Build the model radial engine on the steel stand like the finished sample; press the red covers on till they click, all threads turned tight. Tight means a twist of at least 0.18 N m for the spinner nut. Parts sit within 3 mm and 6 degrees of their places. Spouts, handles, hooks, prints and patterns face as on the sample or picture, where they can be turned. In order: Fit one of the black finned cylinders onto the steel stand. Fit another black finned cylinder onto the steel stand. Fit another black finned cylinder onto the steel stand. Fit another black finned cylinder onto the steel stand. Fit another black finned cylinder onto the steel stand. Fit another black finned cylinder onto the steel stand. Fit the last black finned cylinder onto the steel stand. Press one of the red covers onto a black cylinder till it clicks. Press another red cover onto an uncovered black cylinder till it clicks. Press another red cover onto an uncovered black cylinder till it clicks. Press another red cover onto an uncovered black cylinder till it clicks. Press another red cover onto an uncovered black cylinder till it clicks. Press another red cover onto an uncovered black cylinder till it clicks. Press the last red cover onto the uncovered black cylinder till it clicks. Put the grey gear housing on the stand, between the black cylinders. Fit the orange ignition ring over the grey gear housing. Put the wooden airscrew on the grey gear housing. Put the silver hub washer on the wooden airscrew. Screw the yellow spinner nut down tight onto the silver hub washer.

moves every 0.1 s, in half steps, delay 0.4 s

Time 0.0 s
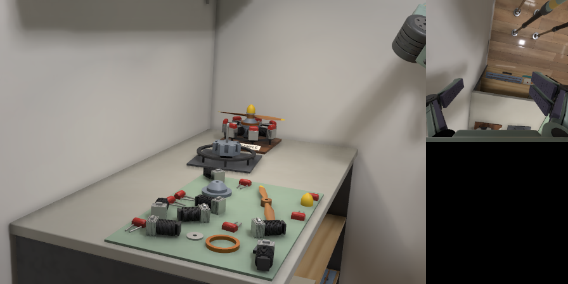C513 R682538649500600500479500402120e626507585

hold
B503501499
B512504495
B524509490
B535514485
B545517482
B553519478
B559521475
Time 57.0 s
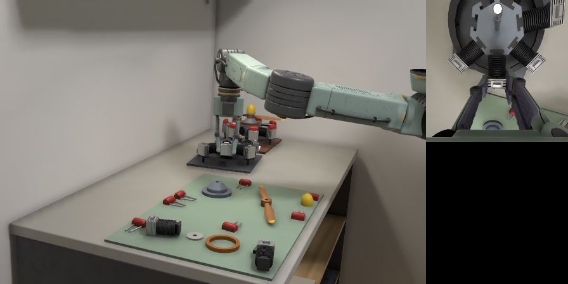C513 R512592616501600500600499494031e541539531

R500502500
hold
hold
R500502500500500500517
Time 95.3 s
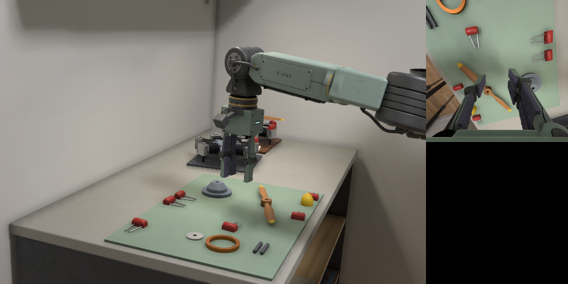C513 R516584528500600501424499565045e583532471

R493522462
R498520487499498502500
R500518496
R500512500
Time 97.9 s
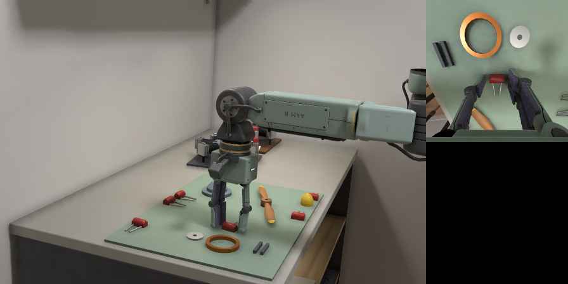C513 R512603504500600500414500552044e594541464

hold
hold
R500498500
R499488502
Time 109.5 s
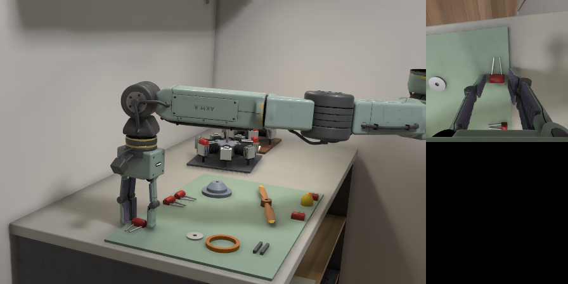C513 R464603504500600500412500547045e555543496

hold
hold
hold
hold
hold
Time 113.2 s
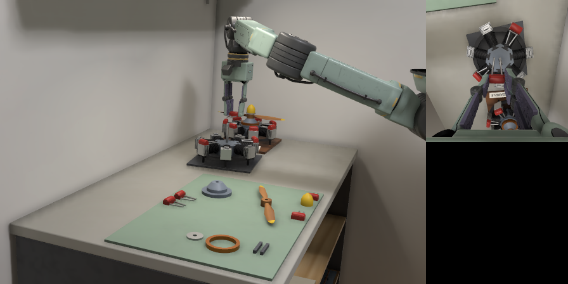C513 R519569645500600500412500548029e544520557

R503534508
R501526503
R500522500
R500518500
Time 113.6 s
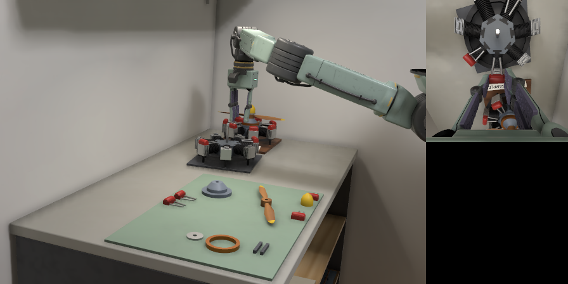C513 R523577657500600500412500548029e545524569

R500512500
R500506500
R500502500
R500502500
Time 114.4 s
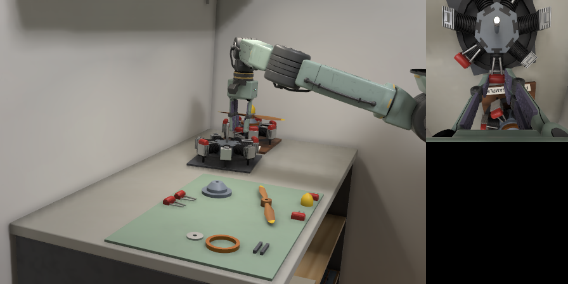C513 R523584658500600500412500548029e544528570

R501506498
R498508499
R500510500
R500510500
R500512500
R500514500
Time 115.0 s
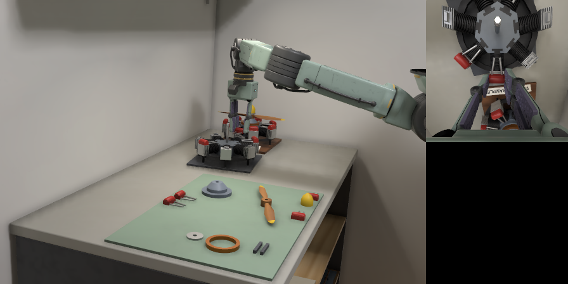C513 R523585657500600500412500548029e544528569

R500518500e496516500
R500520500
R500526500
R500528500
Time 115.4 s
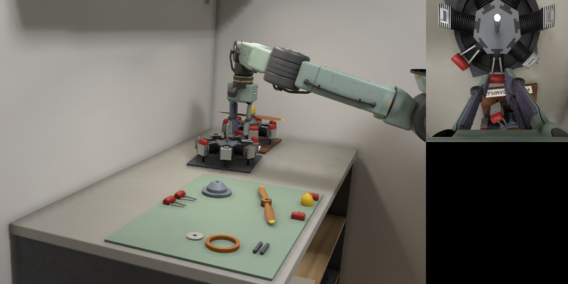C513 R523587657500600500412500548029e544529569

hold
R500520500
R500510500
R500500500
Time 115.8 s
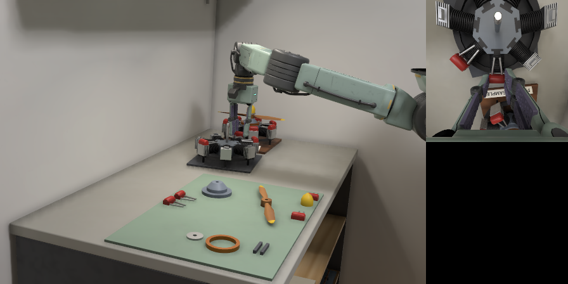C513 R523588657499600501412499548029e543530569

R500494500
R500490500
hold
hold
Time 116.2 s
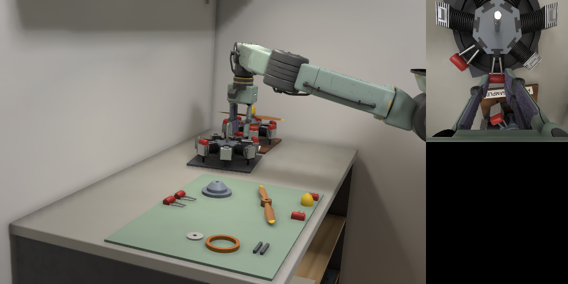C513 R523588657500600500412500548029e543530569

hold
hold
hold
hold
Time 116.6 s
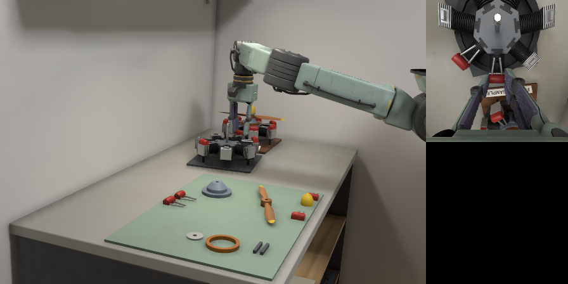C513 R523587657500600500412500548029e544530569

R500502500
R500506500
R500508500
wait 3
R500500500500500500516
hold
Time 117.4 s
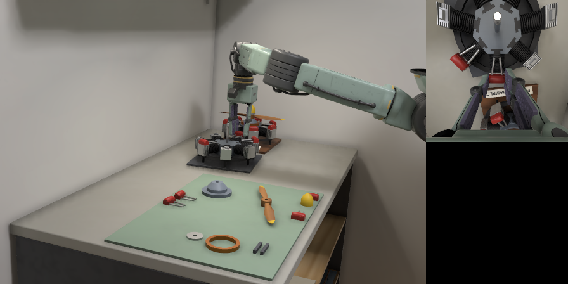C513 R523588657500600500412500548029e543530569

hold
hold
hold
hold
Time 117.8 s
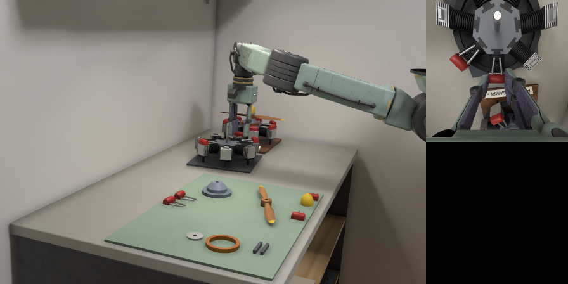C513 R523588657500600500412500548033e543530569

R500492500
R500478500
R501456494
R503432481
R508426459
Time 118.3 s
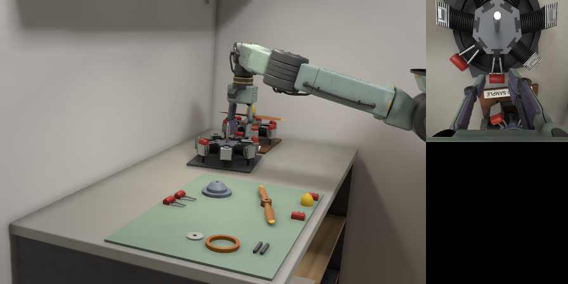C513 R523588657500600500412500548045e543530569

R515438431
R518462408498498499500
R521484391499496497500
R522502383
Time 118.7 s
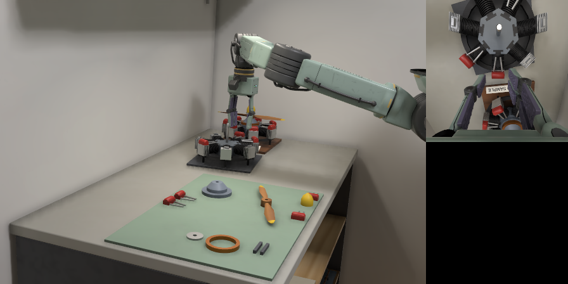C513 R524579656500600500412500548045e544526568

R523514377498496499500e506504375
R525520378
R524524375499498497500
R524524375499498497500
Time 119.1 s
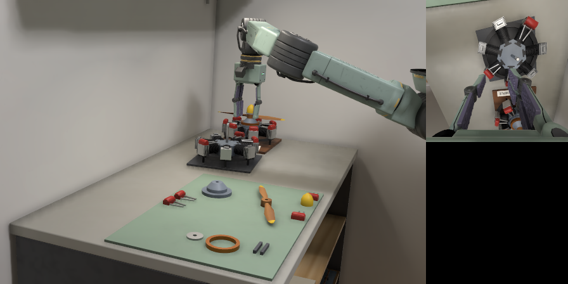C513 R528570638500600500412499547045e544519549

R524522375499496497500
R525522378
R525522378498498499500e558528388
R525522378498496499500e568530391
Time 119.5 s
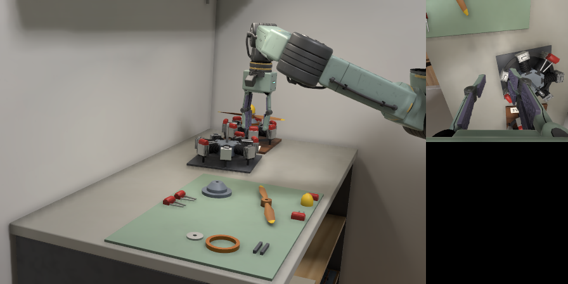C513 R533573612499600500411499545045e547520522

R524522375
R523522377499498497500
R526522376499498497500
R526522376498496499500
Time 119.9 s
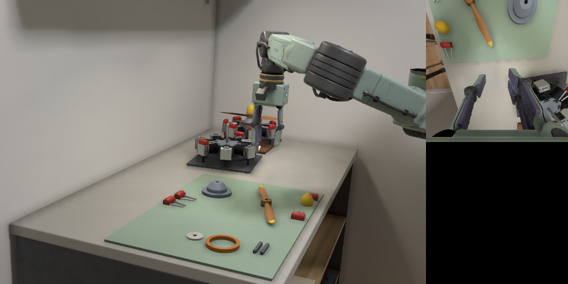C513 R538578585499600500410499543045e559523497

R524522380e609540428
R522524383498498499500e611544438
R521524391498498499500e606540452
R518524408498498499500
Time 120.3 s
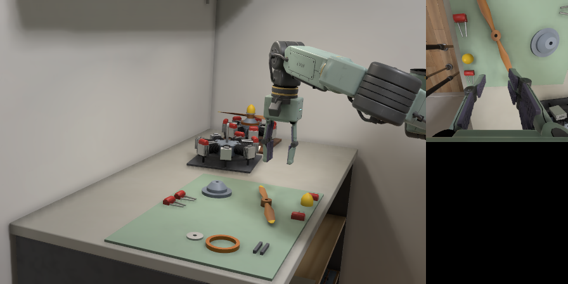C513 R544582558500600501409500541045e579530475

R513522432498498499500
R507518461
R503516481
R503512495500500500500
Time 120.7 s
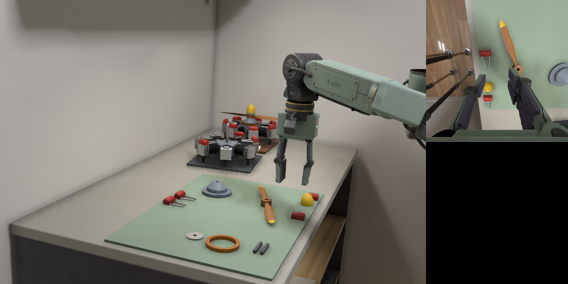C513 R549587534500600500408500539045e602539462

hold
R498502499
hold
hold
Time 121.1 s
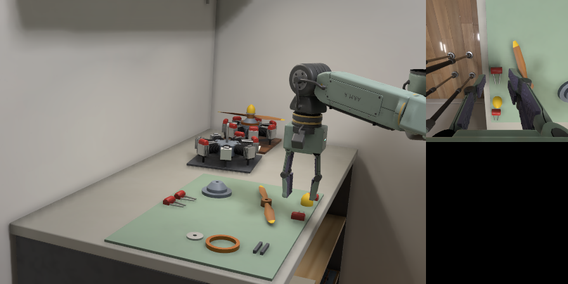C513 R551591524500600500408500539045e612543459

hold
R500512500500496500500
R500524500500494500500
R500536500500494500500
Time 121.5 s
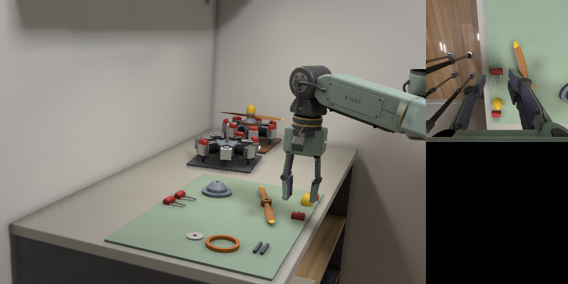C513 R551592523500600500408500539045e613543459

R500542500500494500500
R500536500
R500526500
R500514500
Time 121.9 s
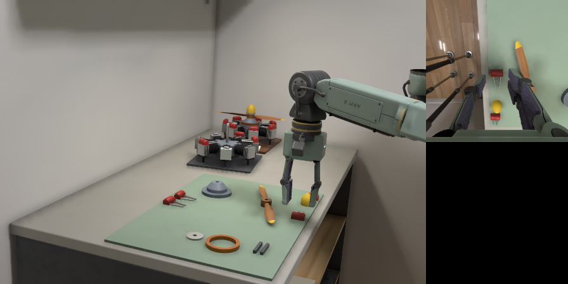C513 R551595523500600500407500536045e613544458

hold
hold
R500500500500500500472
hold
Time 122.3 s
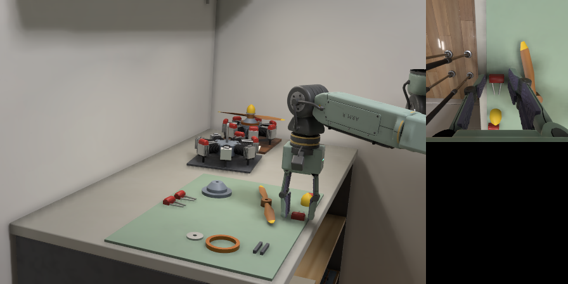C513 R551603523500600500406500534045e613548458

hold
hold
hold
hold
hold
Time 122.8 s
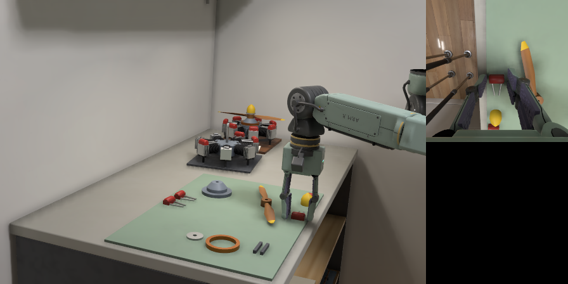C513 R551603523500600500406500534038e613548458

hold
R500498500
R500486500
R498472504
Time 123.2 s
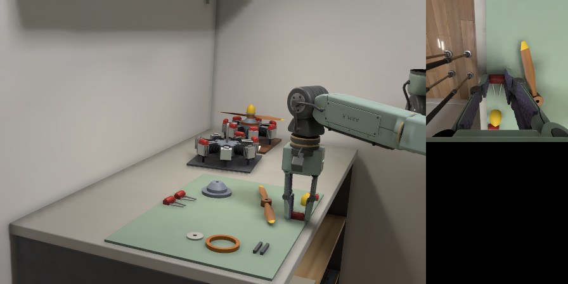C513 R551603523500600500406500534029e613548458

R491464527500498500500
R479464554500494500500
R465466581500492500500e400474532
R457470600500492500500
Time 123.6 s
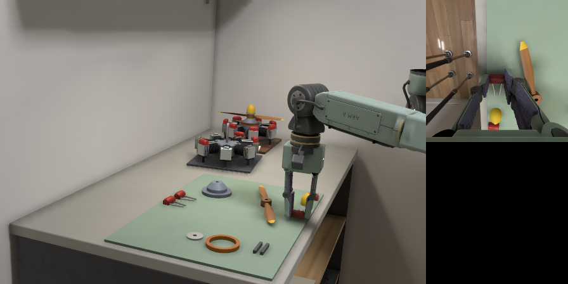C513 R551601523500600500406500534029e613547458

R452474610500490500500
R452476615502490501500
R451476616502490501500
R452476619502488501500
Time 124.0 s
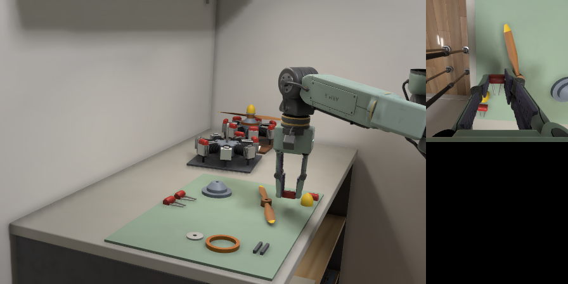C513 R545593537500600500405500530029e600542462

R451478616501488503500
R450478618501490503500e415480602
R450478618502490501500e424486607
R451478616502488501500e436488606
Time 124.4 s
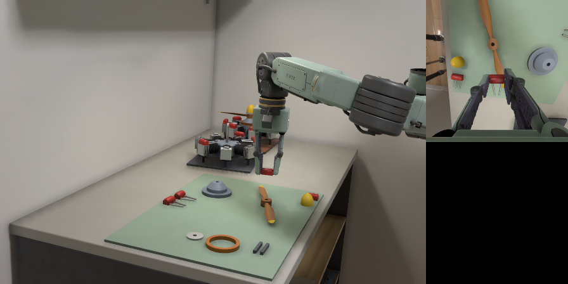C513 R535588561501600500403501522029e574534477

R451480612501490503500
R454484607501490503500
R458490593502490501500
R465496576502492501500
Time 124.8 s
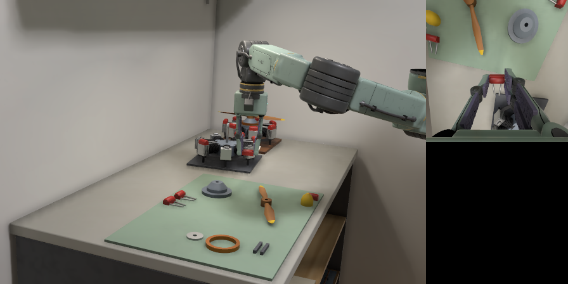C513 R524583587501600500401501514029e555529499

R473504556
R482512535501498503500
R489518517
R496520503
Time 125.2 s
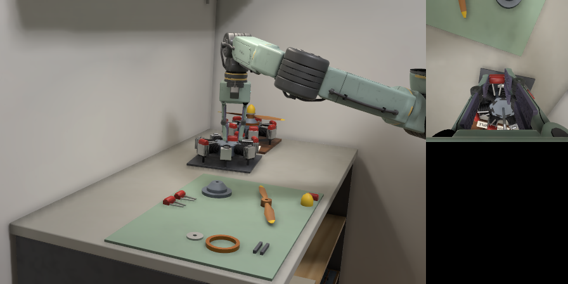C513 R515579609501600500400501507029e545527522

R501518498500500500500
R499514497
hold
R500502500
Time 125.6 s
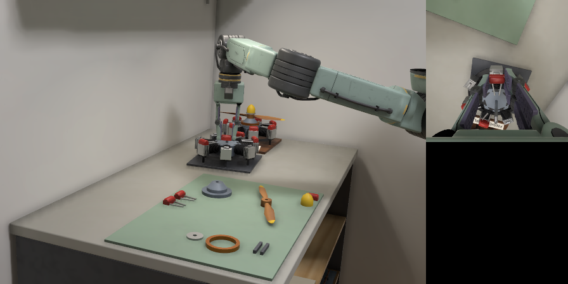C513 R511582616500600500400500505029e543528532

hold
R500500500
hold
hold
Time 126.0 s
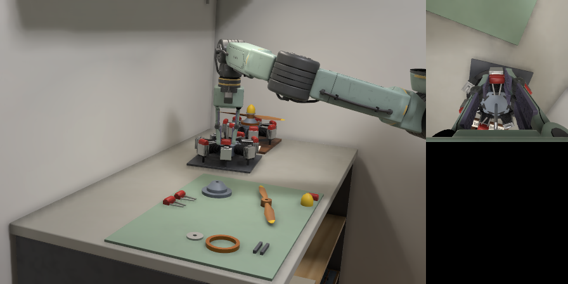C513 R511584616500600500400500505029e542529531

R502504501
R504506502497500501500
R502508501
R500508500
R500510500
R500512500
R500516500
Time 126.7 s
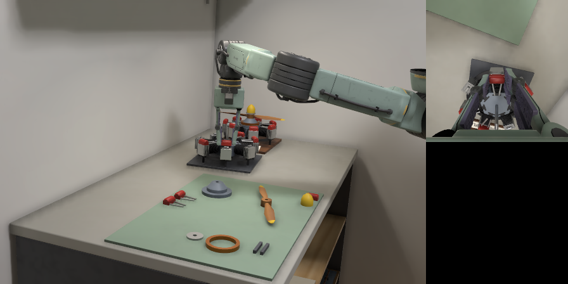C513 R512585616500600499400500505029e542529532

R500518500
R500524500
R500528500
R500528500
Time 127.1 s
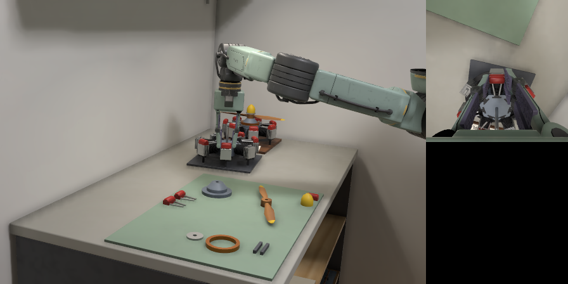C513 R512587616500600499400500505029e542530532

hold
R500520500
R500512500
R500502500
R500496500
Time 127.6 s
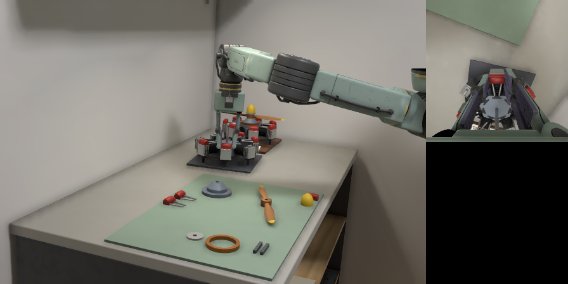C513 R512588616499600499400499505029e542530531

R500494500
R502494501
R500496500
hold
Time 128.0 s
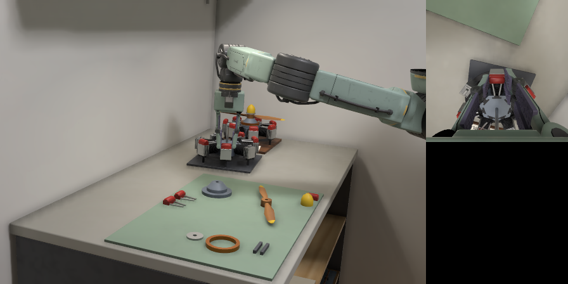C513 R512588616500600499400500505029e542530531

hold
hold
hold
R500504500
R500508500
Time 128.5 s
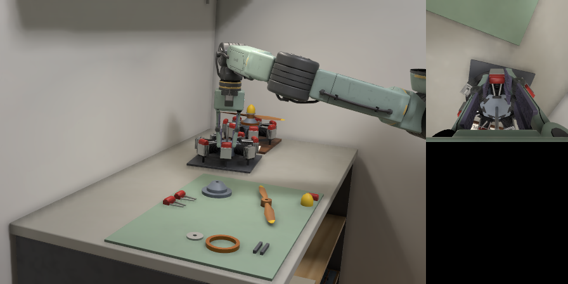C513 R512587616500600499400500505029e542529532

hold
R500504500
hold
hold
R500504500498500499516
